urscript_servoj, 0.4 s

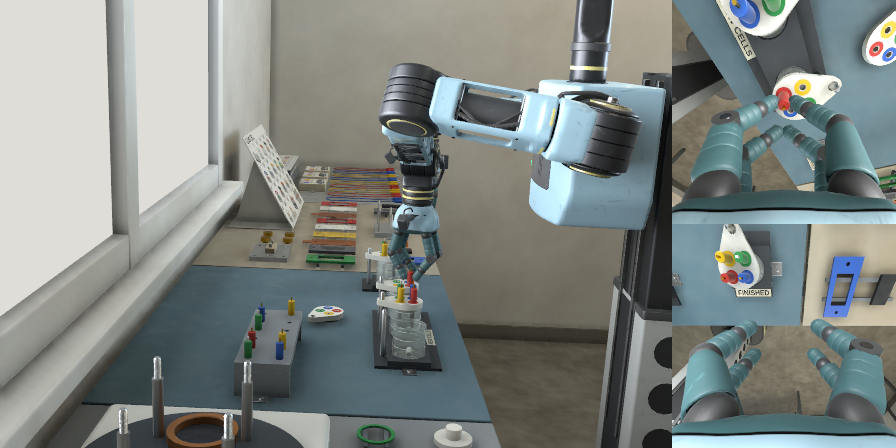R joints 110 100 -110 135 -93 91 -59, 320 -357 971, 0 0 -100, 9 -100 0, 55, tips 18 -35 131, 19 35 131, -19 36 131, -19 -35 131. L joints 101 -1 -113 102 -83 66 81, 329 -74 901, 0 0 -100, 95 -31 0, 7, tips 19 12 131, 19 -12 131, -19 -8 129, -19 6 129. Torso joints 714. Base. Camera 325 1374 1313, 11 -97 -22, -99 -12 3
servoj([1.9118, 1.7387, -1.9270, 2.3586, -1.6257, 1.5951, -1.0358]) # right
rq_move(130) # right
set_thumb([0.018, -0.035, 0.131]) # right
set_index([0.019, 0.035, 0.131]) # right
set_middle([-0.019, 0.036, 0.131]) # right
set_ring([-0.019, -0.035, 0.131]) # right
servoj([1.7654, -0.0115, -1.9690, 1.7746, -1.4478, 1.1445, 1.4060]) # left
rq_move(238) # left
set_thumb([0.019, 0.012, 0.131]) # left
set_index([0.019, -0.012, 0.131]) # left
set_middle([-0.019, -0.008, 0.129]) # left
set_ring([-0.019, 0.006, 0.129]) # left
set_torso([0.714])
set_base([0.000, 0.000, 0.0000])

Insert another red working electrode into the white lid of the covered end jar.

set_index([0.019, 0.036, 0.131]) # right
set_ring([-0.019, -0.036, 0.131]) # right
servoj([1.7683, -0.0156, -1.9769, 1.7741, -1.4471, 1.1339, 1.4085]) # left
rq_move(219) # left
set_thumb([0.019, 0.016, 0.131]) # left
set_index([0.019, -0.017, 0.131]) # left
set_middle([-0.019, -0.012, 0.129]) # left
set_ring([-0.019, 0.011, 0.129]) # left
set_base([0.000, 0.000, 0.0001])
